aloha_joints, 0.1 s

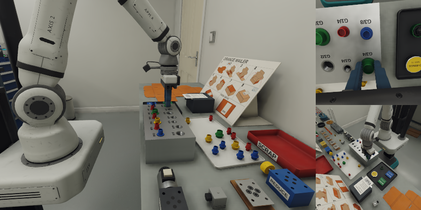R joints -24 13 120 0 47 22, 446 171 894, 0 0 -100, -4 100 0, 21. Torso joints 395. Base. Camera 350 -456 1114, 8 94 -34, 100 -8 1
[-0.419, 0.233, 2.099, -0.004, 0.815, 0.386, 0.19, 0.395, 0.000, 0.000, 0.000]

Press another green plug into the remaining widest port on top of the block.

[-0.421, 0.234, 2.096, -0.008, 0.819, 0.391, 0.31, 0.395, 0.000, 0.000, 0.000]
